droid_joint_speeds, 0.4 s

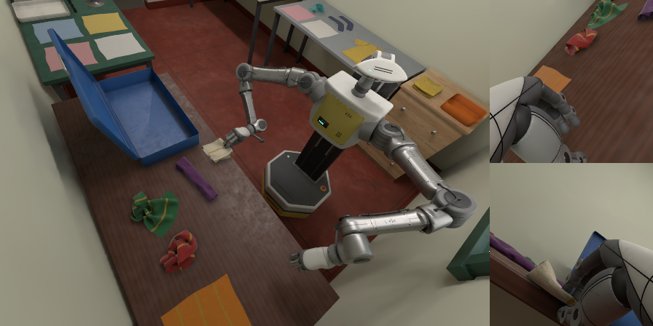R joints 27 72 -79 122 -56 -78 123, 554 -315 786, 82 -9 -57, 56 -7 82, 13, tips 16 36 134, 25 65 135, 7 65 135, -11 44 71. L joints 94 73 -99 96 99 -36 10, 733 326 904, 0 0 -100, -86 52 0, 33, tips 15 -26 134, 26 -75 135, 7 -76 135, -11 -44 72. Torso joints 578. Base. Camera 1072 199 1776, -44 -32 -84, -74 66 14

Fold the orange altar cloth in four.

[-0.03, 0.01, 0.00, 0.04, -0.03, -0.03, -0.02, 0.76, -0.002, -0.011, 0.000, 0.000, 0.011, 0.000, 0.000, 0.011, 0.000, 0.000, 0.000, 0.000, 0.00, 0.00, 0.00, 0.00, 0.00, 0.00, 0.00, 0.68, 0.000, 0.000, 0.000, 0.000, 0.000, 0.000, 0.000, 0.000, 0.000, 0.000, 0.000, 0.000, 0.000, 0.000, 0.000, 0.000]
